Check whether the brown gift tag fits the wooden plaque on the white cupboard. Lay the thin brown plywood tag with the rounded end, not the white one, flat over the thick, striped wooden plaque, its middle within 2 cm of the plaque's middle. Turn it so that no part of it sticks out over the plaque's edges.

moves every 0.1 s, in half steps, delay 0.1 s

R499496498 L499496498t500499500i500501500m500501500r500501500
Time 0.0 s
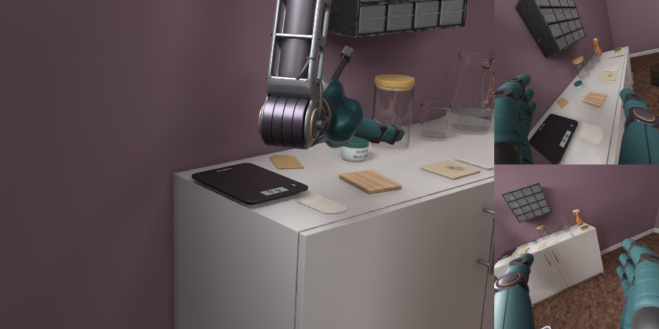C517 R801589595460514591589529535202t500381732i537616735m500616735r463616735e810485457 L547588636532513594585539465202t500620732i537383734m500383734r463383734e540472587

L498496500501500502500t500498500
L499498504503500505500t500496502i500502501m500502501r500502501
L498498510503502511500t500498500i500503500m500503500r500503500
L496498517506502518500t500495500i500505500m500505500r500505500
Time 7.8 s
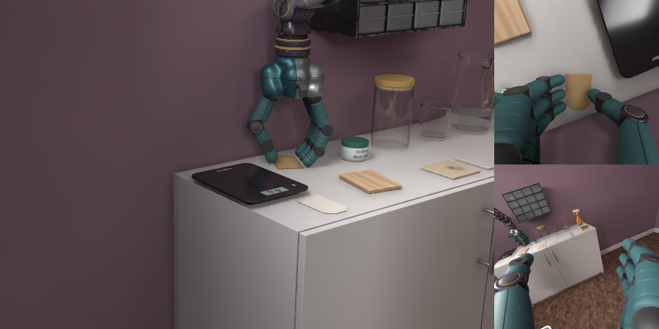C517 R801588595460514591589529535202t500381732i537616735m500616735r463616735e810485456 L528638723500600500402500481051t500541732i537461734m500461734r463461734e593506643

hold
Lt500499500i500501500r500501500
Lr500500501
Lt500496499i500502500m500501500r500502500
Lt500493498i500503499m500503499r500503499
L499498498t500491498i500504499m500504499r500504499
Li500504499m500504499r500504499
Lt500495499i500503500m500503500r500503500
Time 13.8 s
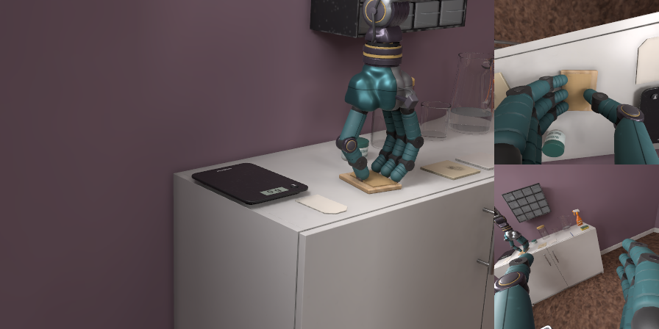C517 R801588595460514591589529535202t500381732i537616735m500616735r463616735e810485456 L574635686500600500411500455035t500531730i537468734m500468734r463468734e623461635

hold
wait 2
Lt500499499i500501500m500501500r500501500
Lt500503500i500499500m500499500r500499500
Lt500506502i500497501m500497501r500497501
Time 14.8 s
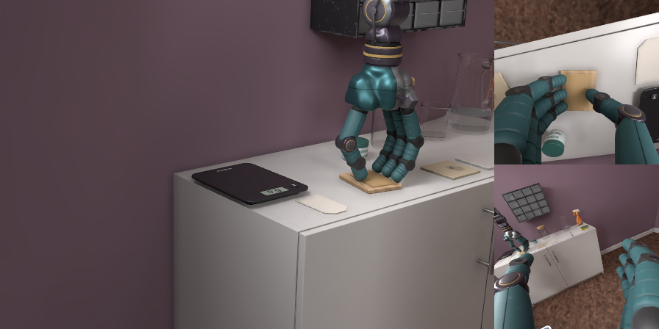C517 R801588595460514591589529535202t500381732i537616735m500616735r463616735e810485456 L574635686500600500411500455043t500537732i537465735m500465734r463464735e623461635

L500494498t500504500i500499500m500499500r500499500
L500490498t500508500i500496500m500496500r500496500
L499482498t500503500i500499500m500499500r500499500
L499470496t500504500i500495500m500495500r500495500
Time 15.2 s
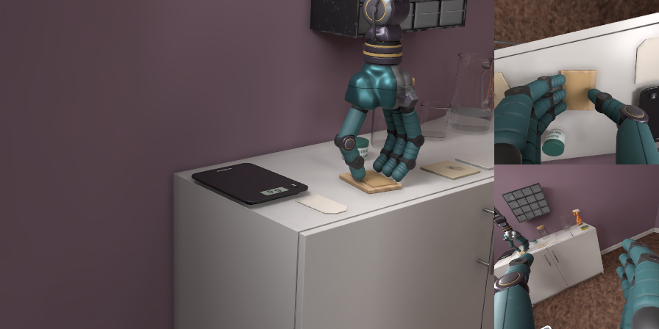C517 R801588595460514591589529535202t500381732i537616735m500616735r463616735e810485456 L574633686500600500411500455053t500543732i537462735m500462735r463461735e623460634

L499458496t500501500i500498500m500498500r500498500
L500446492508500502500t500504500i500494500m500494500r500494500
L497438487515500506500t500501500i500498500m500498500r500499500
L495434480518500509500t500505500i500494500m500494500r500495500
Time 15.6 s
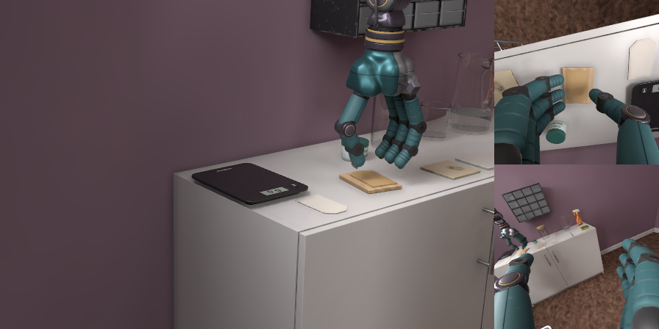C517 R801588595460514591589529535202t500381732i537616735m500616735r463616735e810485456 L573621685496600508411500455060t500545732i537457735m500457735r463457735e623449627

L494434476522500510500t500501500i500499500m500499500r500499500
L493438471524500510500t500506500i500494500m500494500r500494500
L492442467522500510500t500501500i500499500m500499500r500499500
L491456469516500508500t500506500i500494500m500494500r500494500
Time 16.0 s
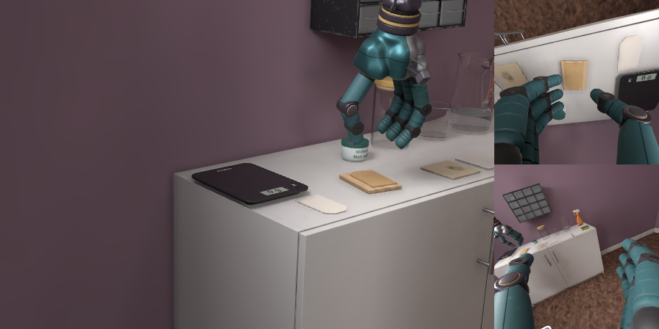C517 R801588595460514591589529535202t500381732i537616735m500616735r463616735e810485456 L572608679488596526411501455068t500549732i537453735m500453735r463453735e616431610

L493472478511500505500t500505500
L494482484508500502500
L494484484506500501500
L494482482506500501500
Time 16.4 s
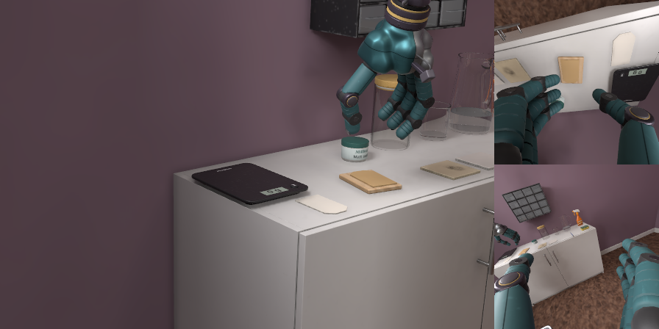C517 R801588595460514591589529535202t500381732i537616735m500616735r463616735e810485457 L570605676485594531411501455076t500553732i537449735m500449735r463450735e610426601

L496482483507500504500i500499500m500499500r500499500
L496484484507500504500t500503500i500497500m500497500r500497500
L496490484506500501500
L495490486506500501500
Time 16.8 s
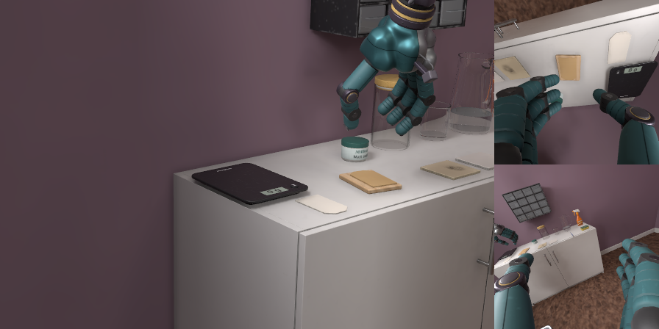C517 R801588595460514591589529535202t500381732i537616735m500616735r463616735e810485456 L570602673482592536411500455079t500555732i537447735m500447735r463448735e603423594

L495486488508500502500
L497486489506502501500
L495486488506502501500
L497490487506500501500
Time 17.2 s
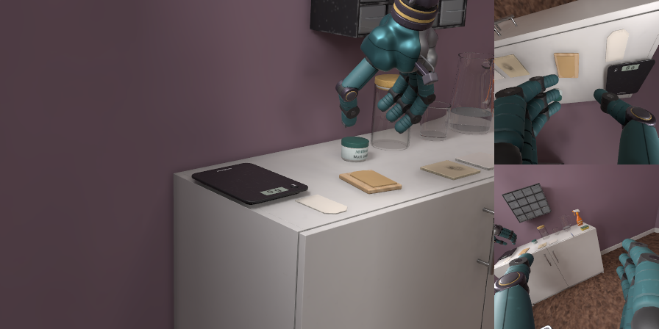C517 R801588595460514591589529535202t500381732i537616735m500616735r463616735e810485456 L569600671480589540410500455081t500556732i537447735m500447735r463447735e599422590

L497490489508500502500
L495488486509500504500
L496488483511500505500e483498485
L499488489510500502500
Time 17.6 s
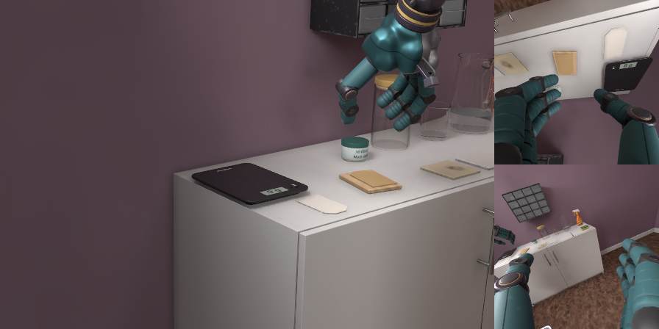C517 R801588595460514591589529535202t500381732i537616735m500616735r463616735e810485457 L568598669477586546411500455081t500556732i537447735m500447735r463447735e596421586

hold
hold
hold
L499498496
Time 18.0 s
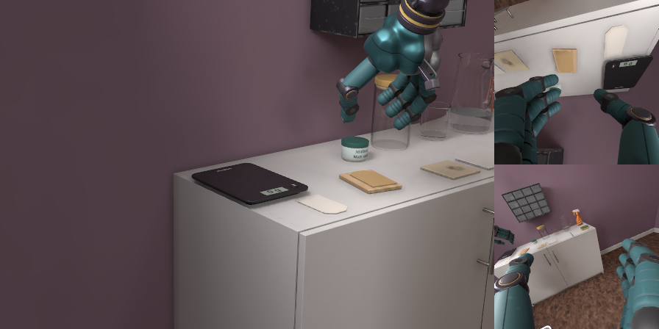C517 R801589595460514591589529535202t500381732i537616735m500616735r463616735e810485456 L568598669477585548411501455081t500556732i537447735m500447735r463447735e595421585

hold
L499496496
hold
hold
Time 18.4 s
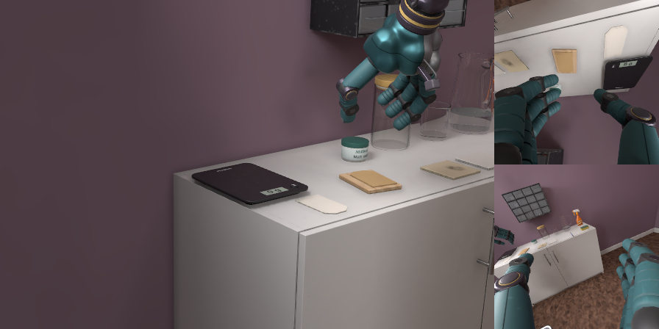C517 R801588595460514591589529535202t500381732i537616735m500616735r463616735e810485456 L568598669477585548411501455081t500556732i537447735m500447735r463447735e595421585

hold
hold
hold
hold
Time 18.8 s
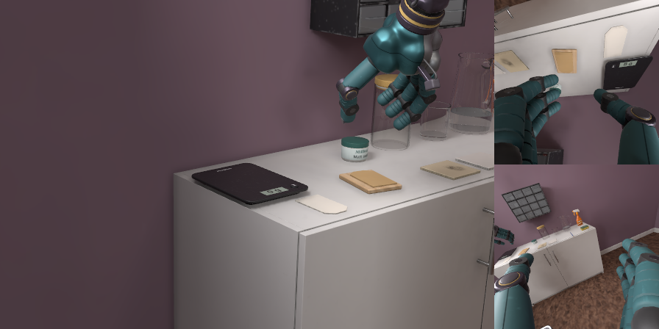C517 R801588595460514591589529535202t500381732i537616735m500616735r463616735e810485456 L568598669477585548411501455081t500556732i537447735m500447735r463447735e595421585

hold
hold
hold
hold
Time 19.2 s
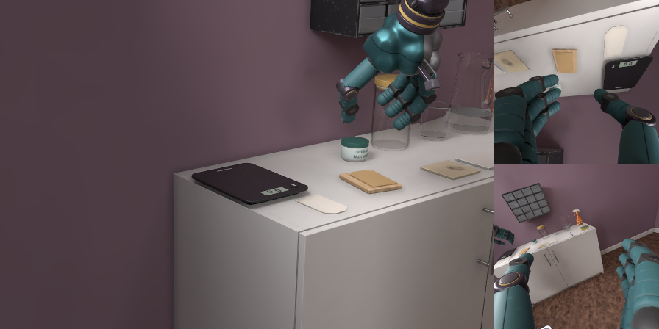C517 R801588595460514591589529535202t500381732i537616735m500616735r463616735e810485456 L568598669477585548411501455081t500556732i537447735m500447735r463447735e595421585

done
